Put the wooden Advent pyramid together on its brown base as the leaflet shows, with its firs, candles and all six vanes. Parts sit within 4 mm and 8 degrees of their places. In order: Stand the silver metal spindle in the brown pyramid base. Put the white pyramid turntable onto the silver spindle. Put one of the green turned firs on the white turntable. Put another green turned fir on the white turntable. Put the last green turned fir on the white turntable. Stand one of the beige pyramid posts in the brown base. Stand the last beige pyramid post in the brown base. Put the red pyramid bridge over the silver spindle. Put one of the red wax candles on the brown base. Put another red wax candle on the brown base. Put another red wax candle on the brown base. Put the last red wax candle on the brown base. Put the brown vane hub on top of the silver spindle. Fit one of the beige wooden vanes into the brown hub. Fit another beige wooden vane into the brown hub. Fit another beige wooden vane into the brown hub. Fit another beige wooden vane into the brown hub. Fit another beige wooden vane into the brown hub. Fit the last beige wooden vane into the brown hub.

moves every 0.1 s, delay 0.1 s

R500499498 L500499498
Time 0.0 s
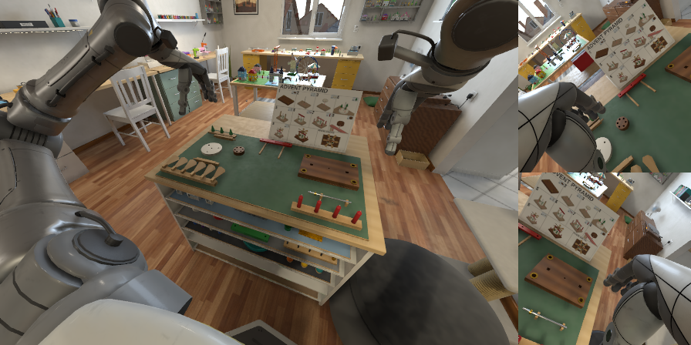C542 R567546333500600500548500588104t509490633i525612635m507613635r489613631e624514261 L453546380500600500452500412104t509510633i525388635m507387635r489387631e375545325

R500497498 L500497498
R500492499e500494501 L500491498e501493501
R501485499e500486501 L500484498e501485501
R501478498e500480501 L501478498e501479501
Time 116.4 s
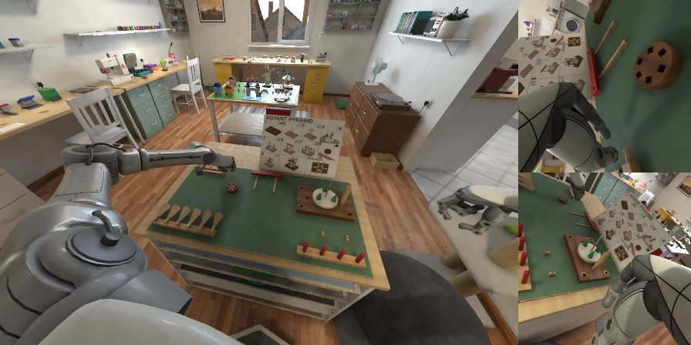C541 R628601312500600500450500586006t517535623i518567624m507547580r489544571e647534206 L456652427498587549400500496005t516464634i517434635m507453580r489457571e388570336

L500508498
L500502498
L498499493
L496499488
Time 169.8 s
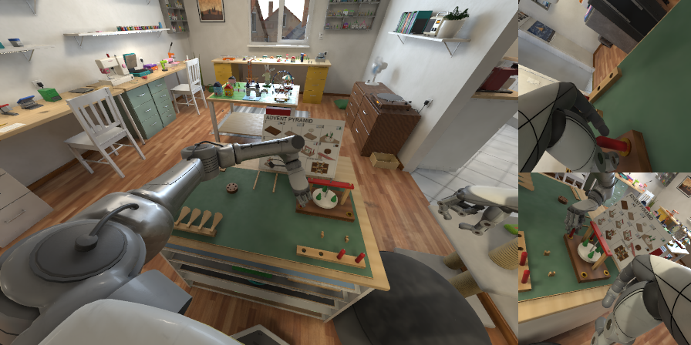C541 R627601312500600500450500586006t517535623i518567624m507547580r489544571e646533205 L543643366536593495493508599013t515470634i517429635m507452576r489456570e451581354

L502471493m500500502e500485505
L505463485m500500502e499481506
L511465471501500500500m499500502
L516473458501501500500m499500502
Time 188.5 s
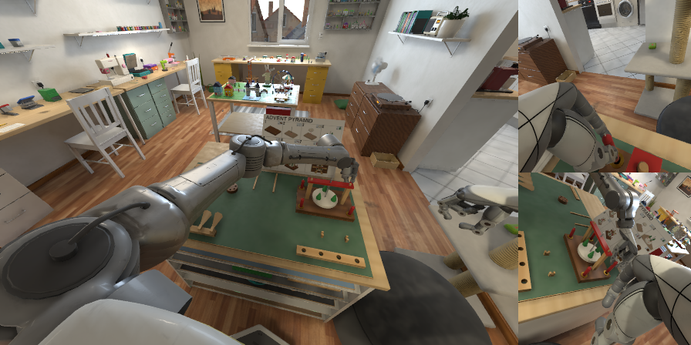C541 R627601312500600500450500586006t517535623i518567624m507547580r489544571e646533205 L597636383518594470418498444002t516463634i517438635m507452568r488454560e487571349

Lt501487496
L499501498501500501500t501487496
L499504498t501487496
L499503498t501487496
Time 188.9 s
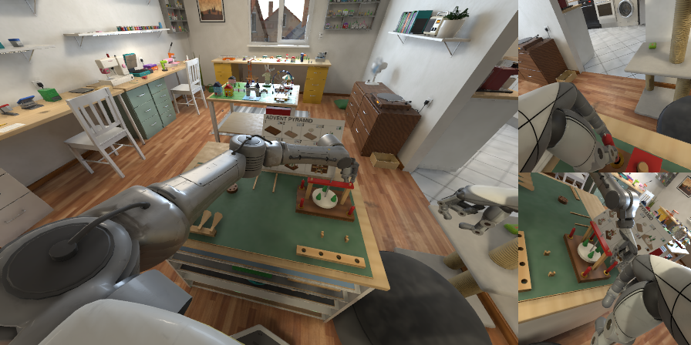C541 R627601312500600500450500586006t517535623i518567624m507547580r489544571e646533205 L597636383517594471418498444002t516463634i517438635m507452568r488454560e487571348

L498502499t501487496
L498501499t501487496
L498502499t501487496
L498502499t501487496
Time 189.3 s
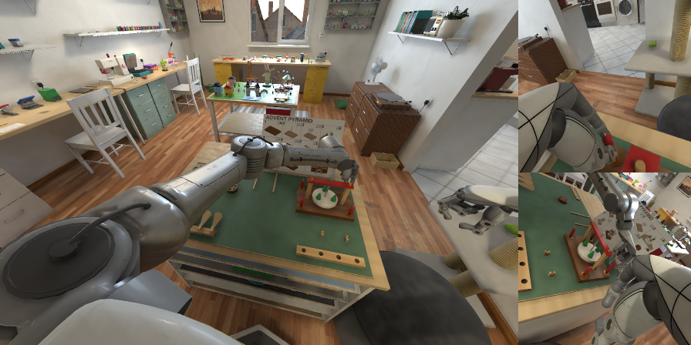C541 R627601312500600500450500586006t517535623i518567624m507547580r489544571e646533205 L598638383517594471417497444002t516463634i517438635m507452568r488454560e488572348

L498502499t501487496
Lt501486496
Lt501486496
Lt501486496
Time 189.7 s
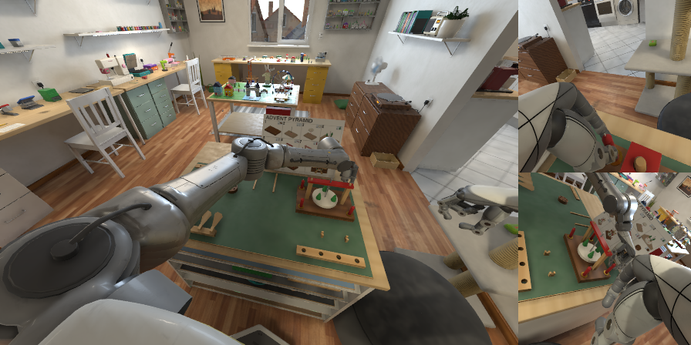C541 R627601312500600500450500586006t517535623i518567624m507547580r489544571e646533205 L597639383517594471418497444002t516463634i517438635m507452568r488454560e488573348

Lt501486495
L498499499t501486495
L498502499t501486495
L498506499500500499500t500487496
L498508499t500487496
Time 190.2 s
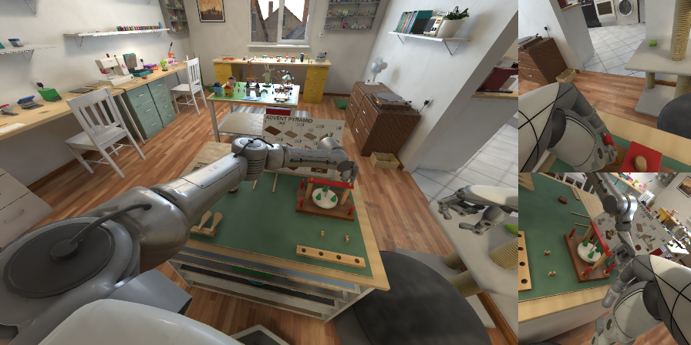C541 R627601312500600500450500586006t517535623i518567624m507547580r489544571e646533205 L597640383517594471418498444002t516462634i517438635m507452568r488454560e488574347

L498508499t500487496
Lt500486496
Lt500486496
L498499499t501486496
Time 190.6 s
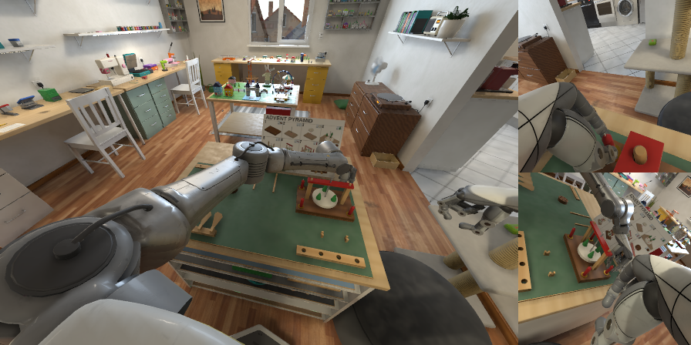C541 R627601312500600500450500586006t517535623i518567624m507547580r489544571e646533205 L597643383518594471417498444002t516463634i517438635m507452568r488454560e489575346

L498499499t500486495
Lt501490497i502510497
Lt500497499i500503499
Lt500501500i500499500
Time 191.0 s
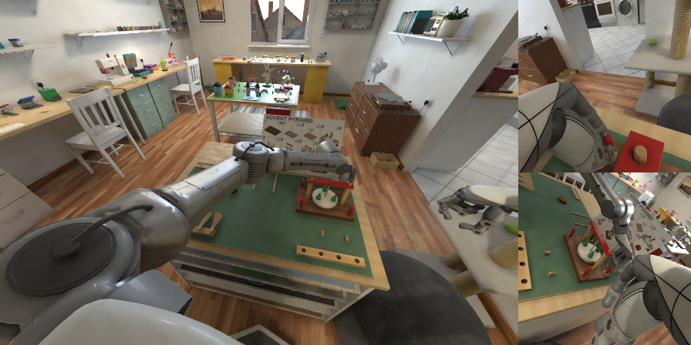C541 R627601312500600500450500586006t517535623i518567624m507547580r489544571e646533205 L597643383518594471417498444002t516463634i517438635m507452568r488454560e489575346

hold
Lt500501500
Lt500501500i500499500
Lt500503500i500497500
Lt499506500i499493500m500501503r500501503
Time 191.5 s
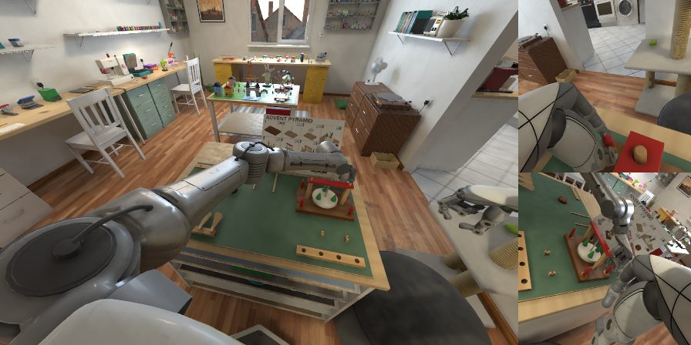C541 R627601312500600500450500586006t517535623i518567624m507547580r489544571e646533205 L597643383518594471417498444005t516465634i517436635m507452568r488454560e489575346

Lt499505500m500501505r500501506
Lm500503506r500501507
Lm499501507r501501506
Lm499500505r501501505
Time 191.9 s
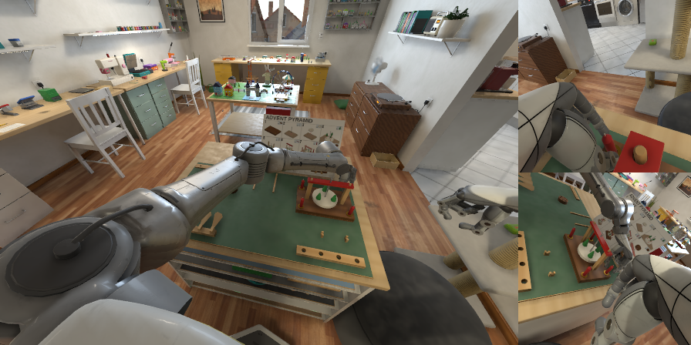C541 R627601312500600500450500586006t517535623i518567624m507547580r489544571e646533205 L597643383518594471417498444012t515470634i516429636m507454573r489455566e489575346

L498497499m500499504
L497492500m500499504r500501502
L495485504m500500503
L489477511m500499502
